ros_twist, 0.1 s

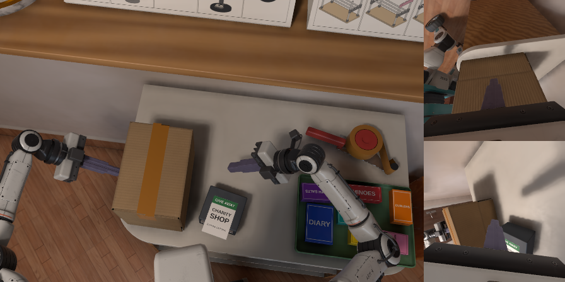R 476 -164 132, 27 68 -69, -54 -49 -69, 0. L 529 182 130, -21 -71 -67, 96 -28 0, 0. Base. Camera 124 -26 1239, 37 -8 -92, -19 -98 1

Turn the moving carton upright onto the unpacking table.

right_twist: {linear: {x: -0.056, y: 0.261, z: -0.013}, angular: {x: -0.15, y: -0.55, z: 0.70}}
right_gripper: {position: 0.000}
left_twist: {linear: {x: 0.000, y: 0.000, z: 0.000}, angular: {x: 0.00, y: 0.00, z: 0.00}}
left_gripper: {position: 0.000}
cmd_vel: {linear: {x: 0.000, y: 0.000}, angular: {z: 0.00}}
